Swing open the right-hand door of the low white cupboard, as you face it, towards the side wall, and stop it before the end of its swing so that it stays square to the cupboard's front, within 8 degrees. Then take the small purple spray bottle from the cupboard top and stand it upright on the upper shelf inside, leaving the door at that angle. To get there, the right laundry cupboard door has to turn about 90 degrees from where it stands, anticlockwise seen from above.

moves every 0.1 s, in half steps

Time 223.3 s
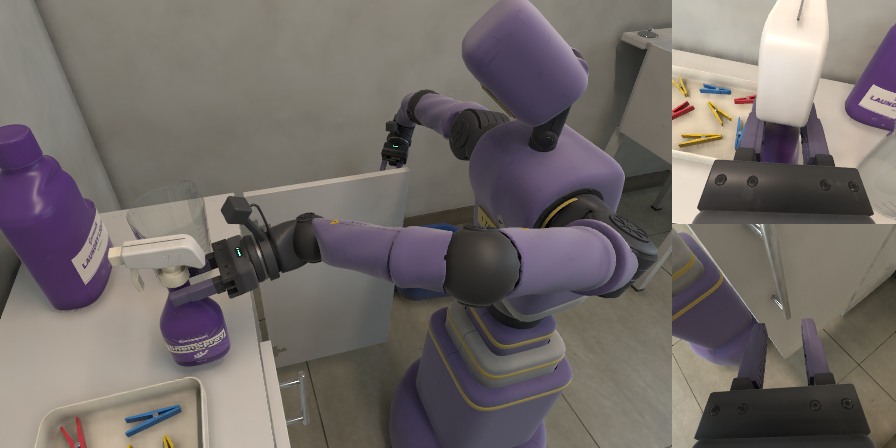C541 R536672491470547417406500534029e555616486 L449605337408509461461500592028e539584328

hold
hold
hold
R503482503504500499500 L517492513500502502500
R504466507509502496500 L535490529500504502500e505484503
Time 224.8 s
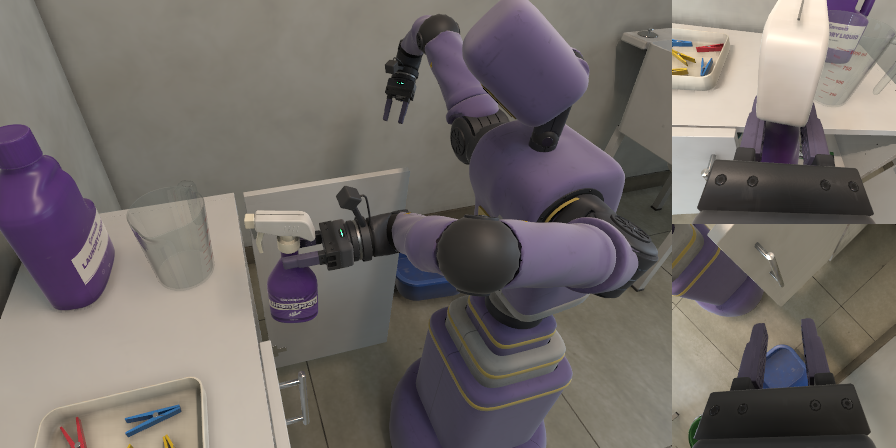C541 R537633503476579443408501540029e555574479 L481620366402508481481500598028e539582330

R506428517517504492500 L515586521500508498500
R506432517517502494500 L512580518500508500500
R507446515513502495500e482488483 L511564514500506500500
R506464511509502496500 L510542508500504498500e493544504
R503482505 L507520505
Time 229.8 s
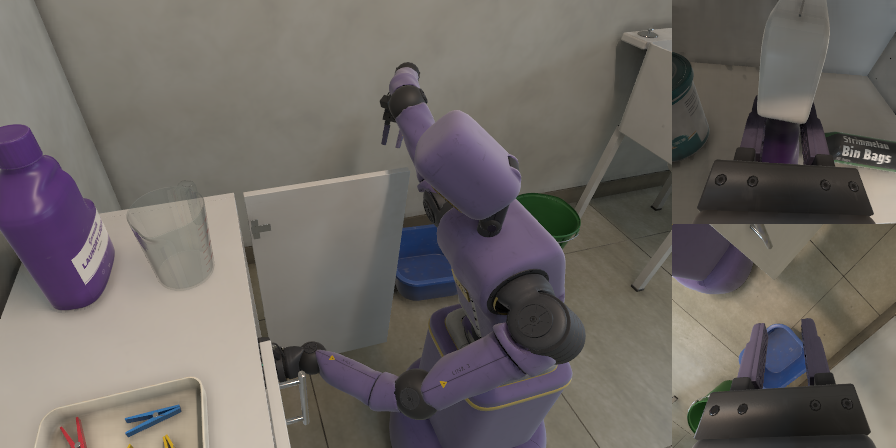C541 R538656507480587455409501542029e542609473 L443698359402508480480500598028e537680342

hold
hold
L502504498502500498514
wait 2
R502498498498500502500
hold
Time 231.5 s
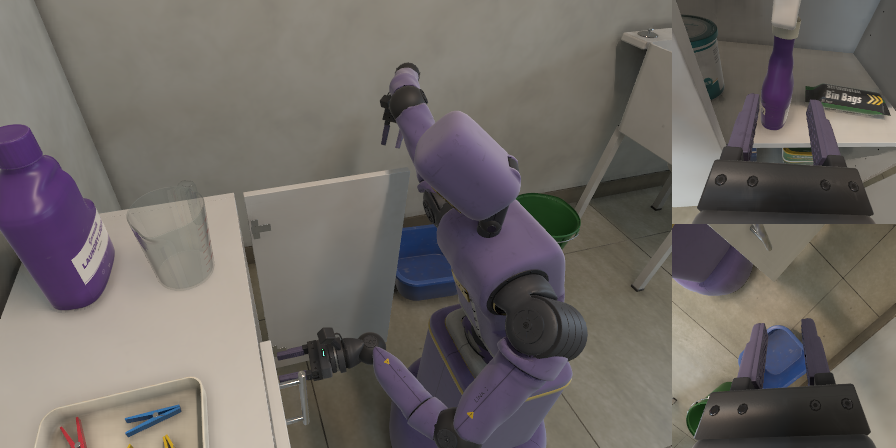C541 R538656507479586454409500542029e542609473 L474699366402510482482500598042e555692330

L521500504
hold
L502498500500502500500
hold
hold
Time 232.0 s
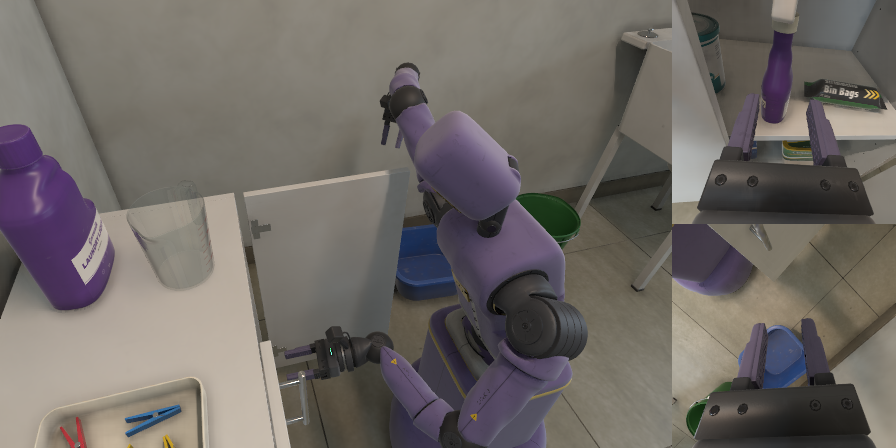C541 R538656507479586454409500542029e542609473 L476699366402510483483500599042e557692330

hold
hold
L500498500
hold
hold
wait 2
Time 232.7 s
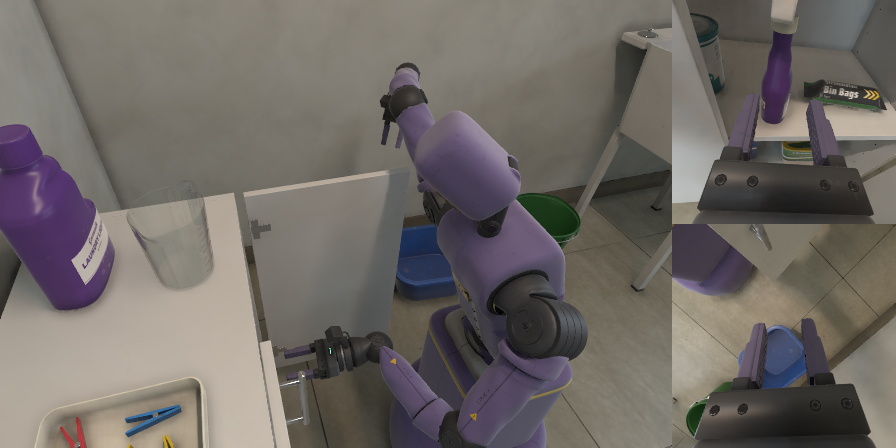C541 R538656507479586454409500542029e542609474 L476699366402510483483500599042e556692330

hold
hold
hold
hold
hold
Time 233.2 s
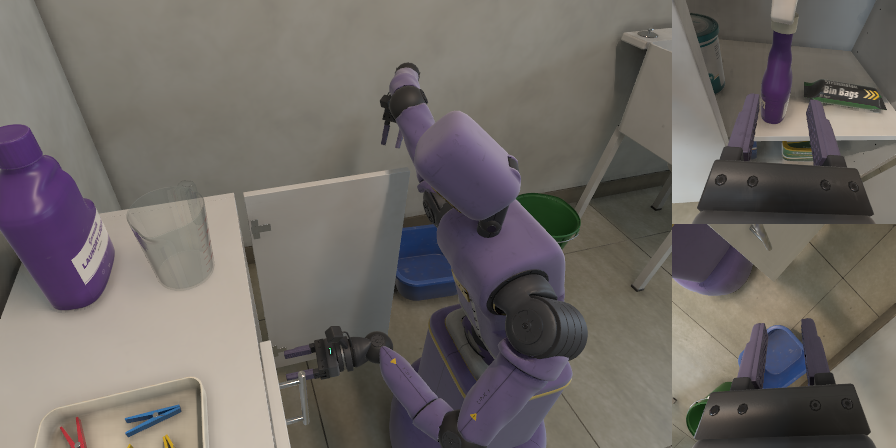C541 R538656507479586454409500542029e542609474 L476699366402510483483500599042e556692330

done
